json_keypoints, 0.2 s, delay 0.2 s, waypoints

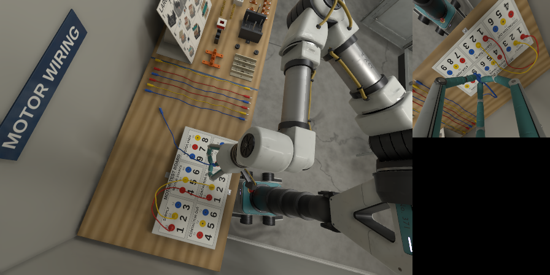R 479 -131 229, 20 1 -98, 97 12 20, 10, tips 0 -20 200, 8 1 197, -6 1 197. Base. Camera 565 -60 847, -10 -25 -96, -99 -7 12
{"arm": {"points": [455.0, -132.9, 346.5, 464.7, -133.0, 226.0, 494.0, -129.3, 232.1], "thumb": [0.0, -20.2, 199.8], "index": [7.7, 1.0, 196.8], "middle": [-6.5, 0.8, 197.0]}, "base": [0.0, 0.0, 0.000]}

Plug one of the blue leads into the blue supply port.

{"arm": {"points": [474.8, -36.0, 328.0, 531.7, -27.2, 221.6, 557.2, -23.3, 240.3], "thumb": [0.0, -20.3, 199.7], "index": [-7.1, -1.2, 191.6], "middle": [8.8, -1.2, 190.9]}, "base": [0.1, 0.4, 0.000]}
